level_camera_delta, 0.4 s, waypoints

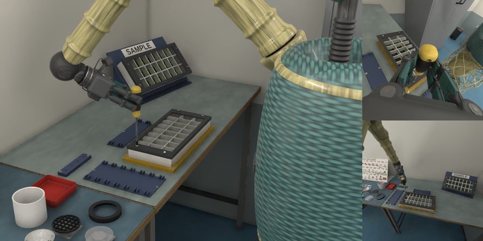R -143 574 1386, 80 55 25, 30 -1 -95, 32. Base. Camera 790, 1 42 91, 100 -2 0

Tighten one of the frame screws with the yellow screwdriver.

R500504502500519499468 B500500500
